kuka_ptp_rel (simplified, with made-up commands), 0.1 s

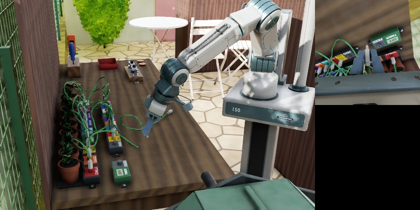R joints -11 49 -43 87 17 41 45, 637 -252 145, 11 -39 -91, 96 26 0, 15. Torso joints 562. Base. Camera 1598 255 699, -83 -40 -39, -44 90 0

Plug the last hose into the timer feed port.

PTP_REL {A1 0.92, A2 0.61, A3 0.75, A4 0.39, A5 -1.01, A6 -5.66, A7 -2.97}
GRIP(0.0)
